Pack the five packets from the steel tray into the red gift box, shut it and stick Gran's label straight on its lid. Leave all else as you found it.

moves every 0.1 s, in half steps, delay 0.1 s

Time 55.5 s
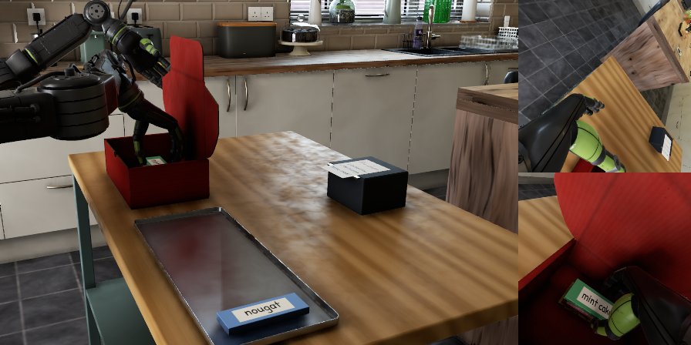C517 R449579535500600500590500543052t514513624i521580625m504580625r488580622l473580609e434534446 L444543601568533435464438431096t515512623i521394624m504394625r487393622l472396602e343549581

R523458428500518500500
R531482410500524500500
R535496400500526500500
R535502395500528500500
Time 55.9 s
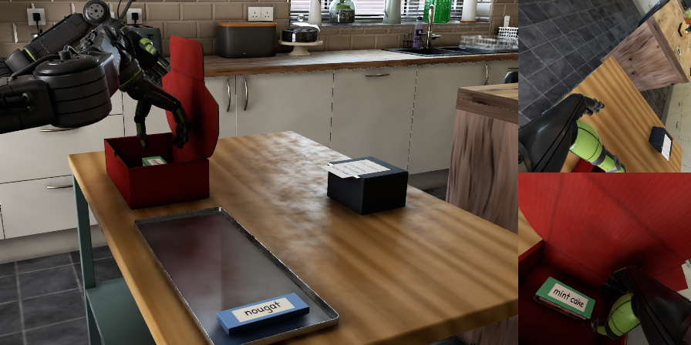C517 R453571522500600500595500532048t515515624i521578625m504579625r488579622l473581609e438531437 L443543600568533435464438431096t515512623i521394624m504394625r487393622l472396602e343549581

R533502394499530502500e519500428
R535502395497530501500e513496429
R538502397498530499500e510498432
R540504398500532500500
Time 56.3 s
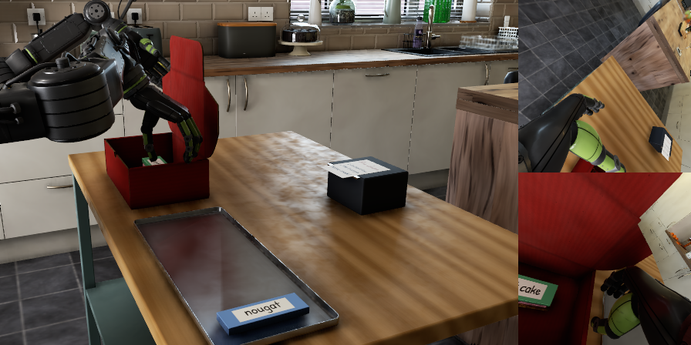C517 R461572500500600500599500510048t515515624i521578625m504579625r488579622l473581609e443531420 L444543600568533435464438431096t515512623i521394624m504394625r487393622l472396602e343549581

R540504398499534502500
R542508399499536502500
R544508400498536499500
R545508401498538499500e495504444
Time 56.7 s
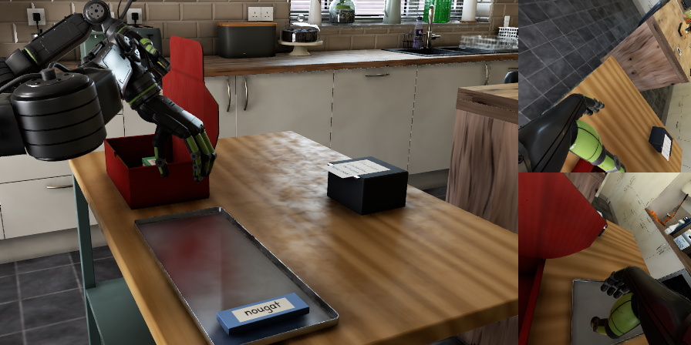C517 R470573478499600500599501485048t515515624i521578625m504579625r488579622l473581609e444533405 L444543600568533435464438431096t515512623i521394624m504394625r487393622l472396602e343549581

R546508400500538500500e493502445
R546506400500536500500
R544508400500536500500
R544508400500538500500
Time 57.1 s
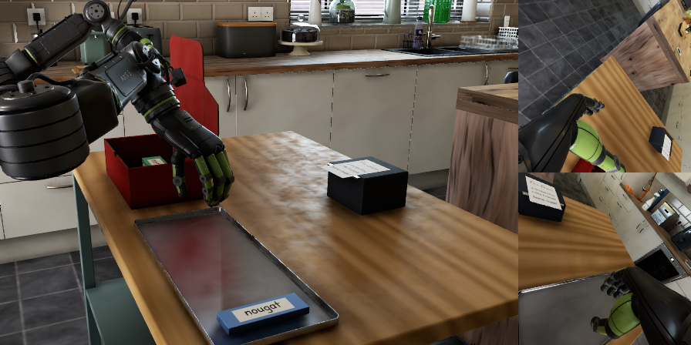C517 R480575457500600500591500459048t515515624i521578625m504579625r488579622l473581609e442534392 L444543600568533435464438431096t515512623i521394624m504394625r487393622l472396602e343549581

R545508401500538500500
R545508401498536499500e489504463
R544508403497536501500e488500468
R545506401500536500500e489502471
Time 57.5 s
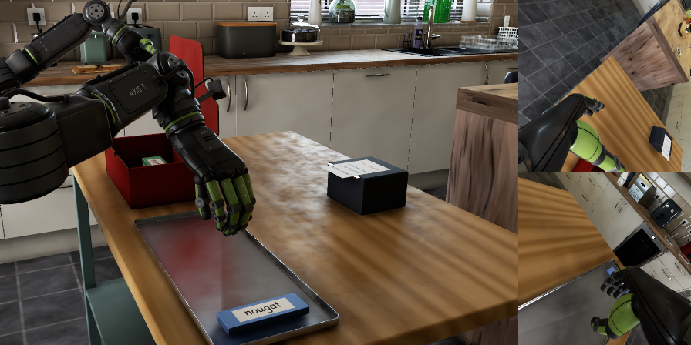C517 R491578433500600500574500433048t515515624i521578625m504579625r488579622l473581609e439536380 L444543600568533435464438431096t515512623i521394624m504394625r487393622l472396602e343549581

R544508400500538500500e491506476
R543508402498538499500e495506485
R541512408498534499500e496504491
R529526434500524500500
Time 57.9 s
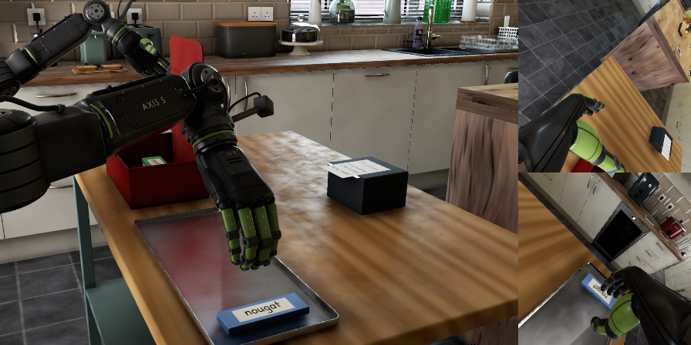C517 R501580412499600500552500415048t515515624i521578625m504579625r488579622l473581609e437537376 L444543600568533435464438431096t515512623i521394624m504394625r487393622l472396602e343549581

R515538462500514500500
R505526484
R500508496499502497500
hold
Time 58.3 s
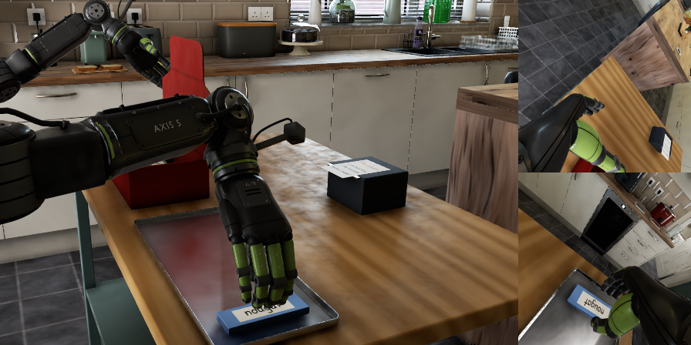C517 R504586405499600500544501410048t515515624i521578625m504579625r488579622l473581609e437539375 L444543600568533435464438431096t515512623i521394624m504394625r487393622l472396602e343549581

hold
R495514497
R491528495
R493532496
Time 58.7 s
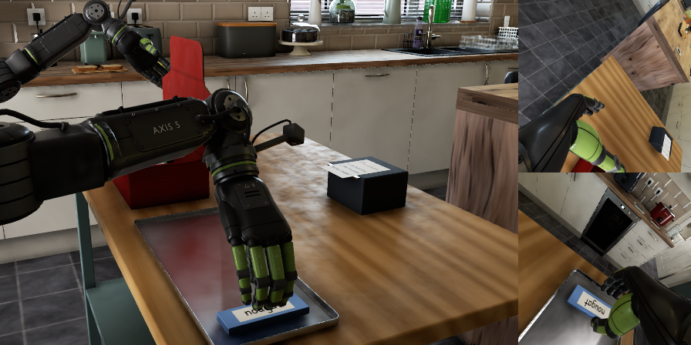C517 R504589405500600500544500410048t515515624i521578625m504579625r488579622l473581609e436541374 L444543600568533435464438431096t515512623i521394624m504394625r487393622l472396602e343549581

R497528498
R497522501
R497514501
R497508501
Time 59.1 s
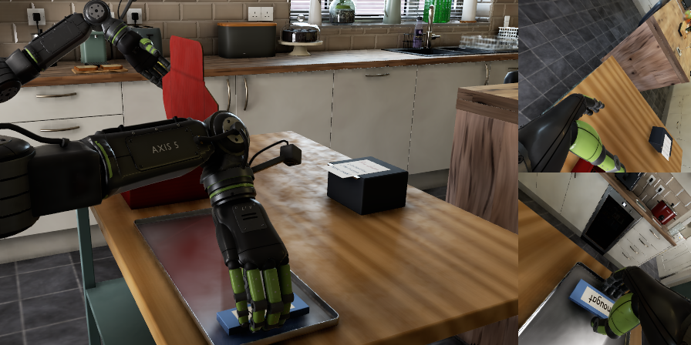C517 R504594404500600500544500410048t515515624i521578625m504579625r488579622l473581609e436543374 L444543600568533435464438431096t515512623i521394624m504394625r487393622l472396602e343549581

hold
R498506499501500503500i499500500
Rt500505500i500490500m500489500r500489500l500490500
hold
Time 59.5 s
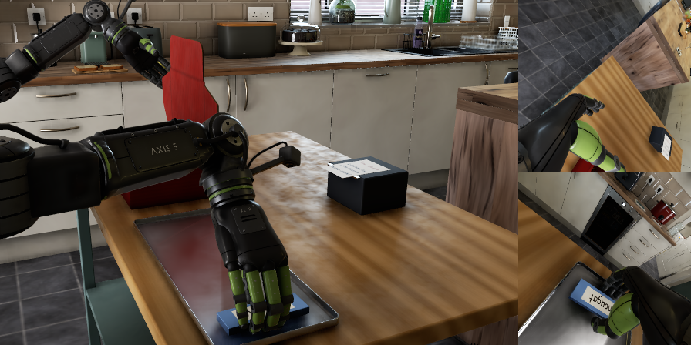C517 R504594404500600500544499410048t515515624i521578625m504579625r488579622l473581609e436543374 L443543600568533435464438431096t515512623i521394624m504394625r487393622l472396602e344549581

Ri500495500m500495500r500494499l500496500
Rt500499500i500494500r500497499l500497500
Rt500503500i500498500m500499500r500496500l500496500
Rt501507499i499495499m500497499
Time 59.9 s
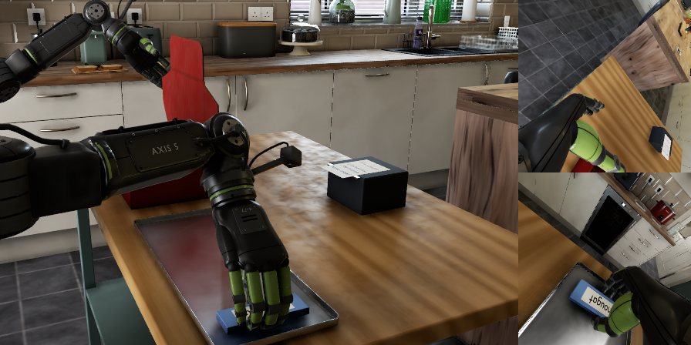C517 R504594404501600499544499410040t515518624i521573626m504572625r488570621l473572609e436543374 L444543600568533435464438431096t515512623i521394624m504394625r487393622l472396602e344549581

Rt501512498i499493498m500496499r500499500
Rr500497499
Rt501512498i500495499m500496499l500499500
hold
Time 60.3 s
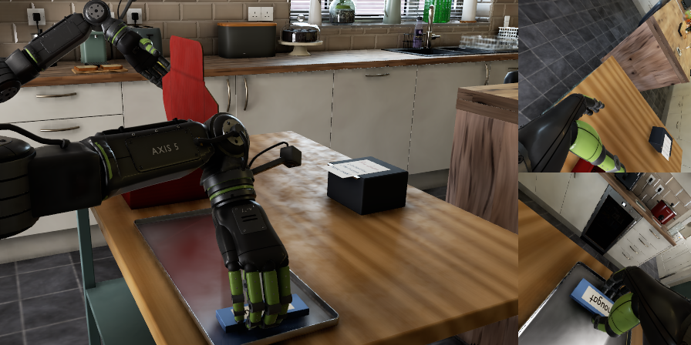C517 R504594404500600500544500410036t515520624i521571625m504570625r488569622l473568609e436543374 L444543600568533435464438431096t515512623i521394624m504394625r487393622l472396602e344549581

Rt500511498l500499500
hold
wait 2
R496482502
R491462511500496500500
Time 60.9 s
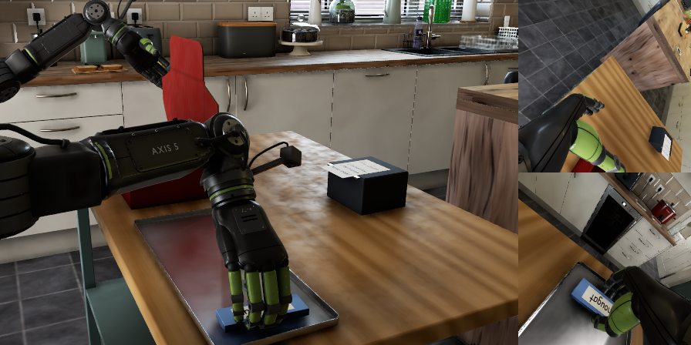C517 R503594404500600500544500410035t515520624i521571625m503570625r488568622l472568609e436543374 L444543600568533435464438431096t515512623i521394624m504394625r487393622l472396602e344549581

R481456537500486500500
R467464564500476500500
R458470584500470500500e508484518
R457474591500466500500
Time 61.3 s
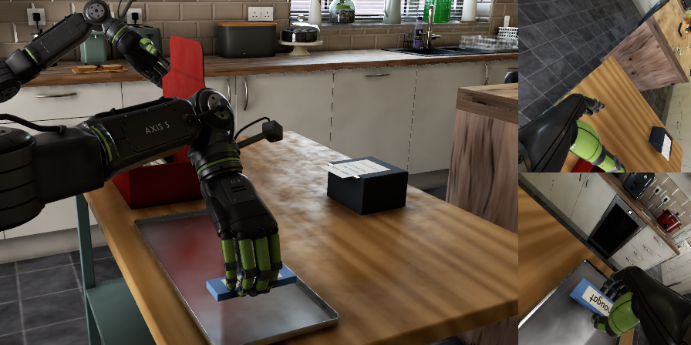C517 R498586417500600500557500418035t515520624i521571625m503570625r488568622l472568609e437540376 L444543600568533435464438431096t515512623i521394624m504394625r487393622l472396602e343549581

R456476592500466500500
R456480592502466501500
R456478592502466501500t499510498
R456478592500466500500e513484542
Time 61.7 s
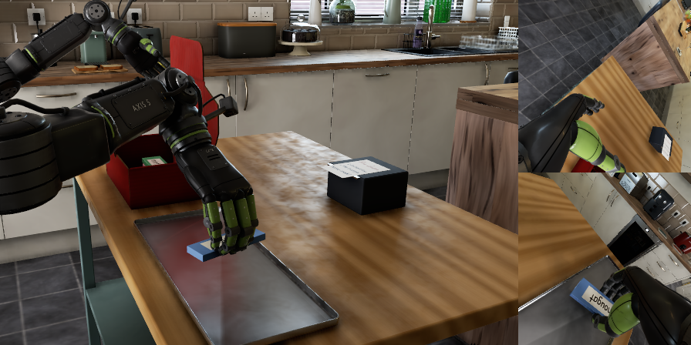C517 R490582435500600500574500433035t515520624i521571625m503570625r488568622l472567609e439538380 L444543600568533435464438431096t515512623i521394624m504394625r487393622l472396602e343549581

R456478592500466500500
R457476591502466501500
R457476591502466501500
R457478591500466500500
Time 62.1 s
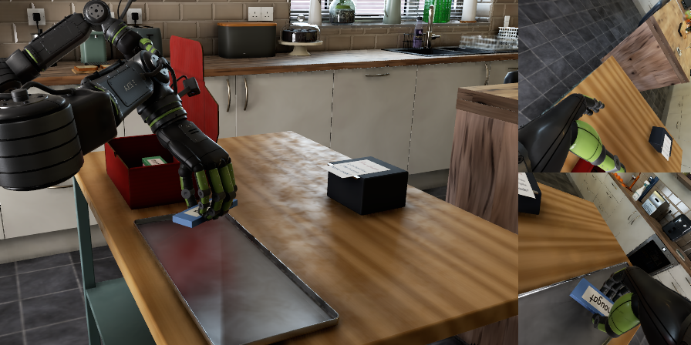C517 R481578455500600500589500454035t515520624i521571625m503570625r488568622l472567609e442535390 L444543600568533435464438431096t515512623i521394624m504394625r487393622l472396602e344549581

R457478591500466500500e508484558
R457478591502466501500t498511498e505482559
R457480591502466501500e503484559
R457484591500466500500
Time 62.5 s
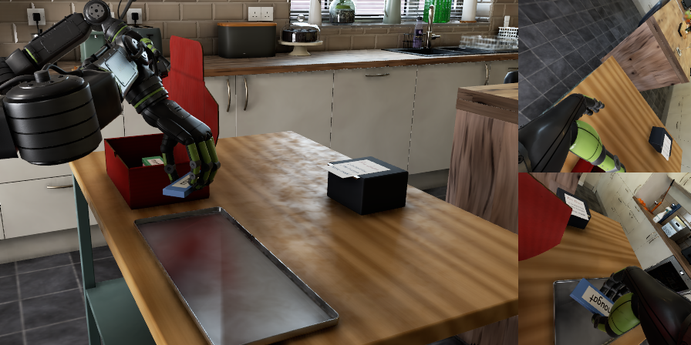C517 R472573475499600500598501478035t515520624i521571625m503570625r488568622l472567609e443532402 L444543600568533435464438431096t515512623i521394624m504394625r487393622l472396602e343549581

R459486592501468498500
R460490593503468499500
R460494593502468501500
R462496594502470501500e488498572
